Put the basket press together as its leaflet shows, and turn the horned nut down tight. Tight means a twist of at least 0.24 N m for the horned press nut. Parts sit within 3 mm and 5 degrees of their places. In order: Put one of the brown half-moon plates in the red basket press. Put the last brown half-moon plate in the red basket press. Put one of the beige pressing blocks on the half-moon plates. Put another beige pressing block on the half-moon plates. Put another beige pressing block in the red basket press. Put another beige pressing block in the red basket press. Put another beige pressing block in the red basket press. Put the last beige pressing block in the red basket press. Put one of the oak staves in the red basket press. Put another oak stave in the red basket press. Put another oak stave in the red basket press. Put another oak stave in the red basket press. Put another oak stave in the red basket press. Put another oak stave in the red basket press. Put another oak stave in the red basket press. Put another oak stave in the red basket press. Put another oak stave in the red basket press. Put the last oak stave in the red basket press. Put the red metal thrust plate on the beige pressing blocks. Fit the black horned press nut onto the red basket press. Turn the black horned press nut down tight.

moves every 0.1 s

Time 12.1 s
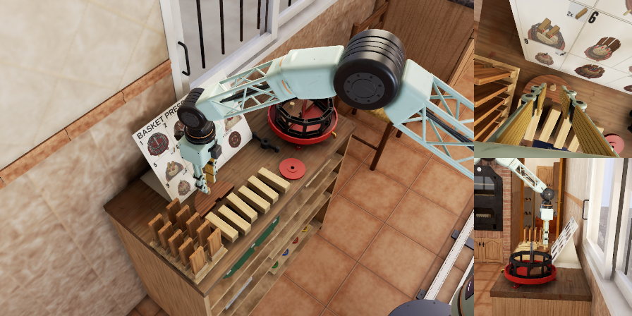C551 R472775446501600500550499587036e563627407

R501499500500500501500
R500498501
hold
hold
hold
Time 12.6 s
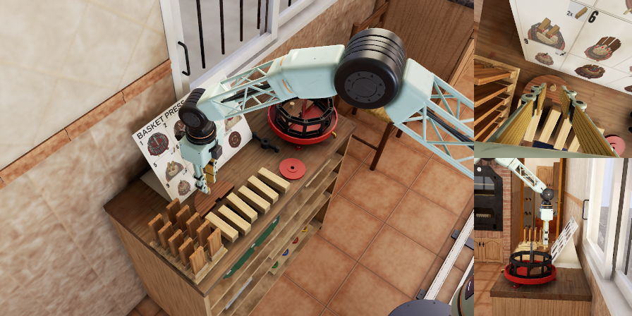C551 R472775446500600500550500587036e564626407

R500510500
R500520500
R500526500
R500522500500500500464
R501513500
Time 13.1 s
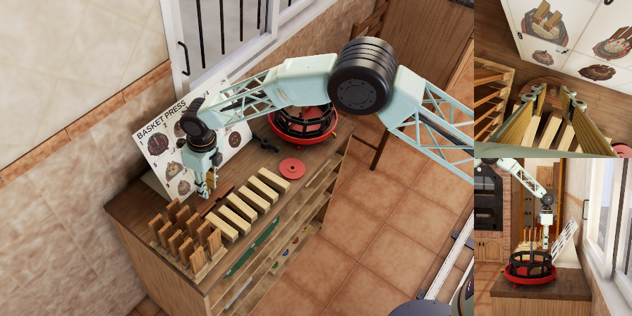C551 R472785446500600500550500587032e561632408

hold
hold
hold
hold
R500498500
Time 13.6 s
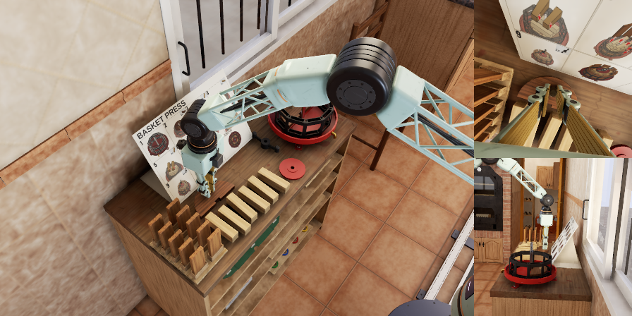C551 R472785446500600500550500587016e561632408

R499491500
R500481501500501500500
R504468503500504500500
R511460507500509500500
R522460515499518499500
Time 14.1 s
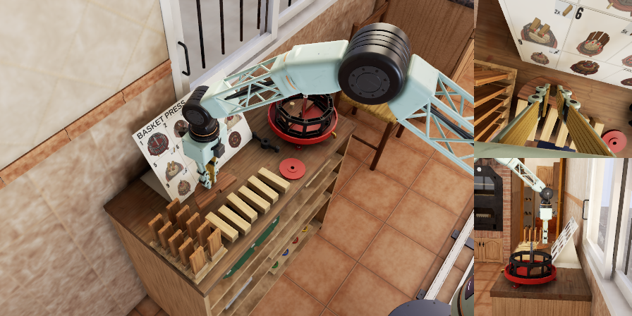C551 R475771448499600501558500581016e565624408

R532465523499527499500
R537472528499532499500
R538474528499533499500
R538476528499533499500
R539477529499533498500
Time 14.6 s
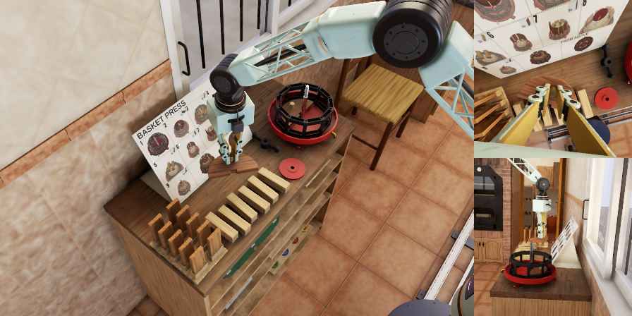C551 R494757462498600500593502536016e580607414

R539476528500533498500
R538476529500534498500
R538477528500534498500
R538477529500533498500
R539477528500533498500
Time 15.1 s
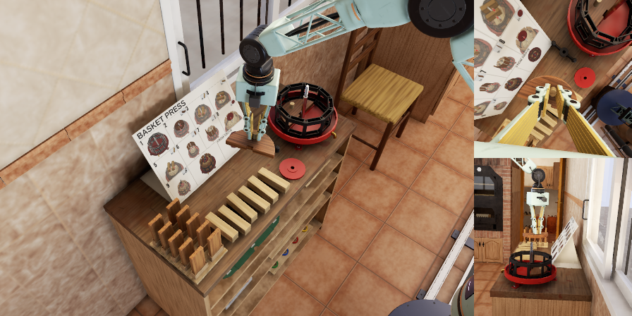C551 R514744476499600500597501476016e594595420

R539477528500533499500
R539478528500533499500
R538479529500533499500
R538479529499534498500
R539479528499534498500
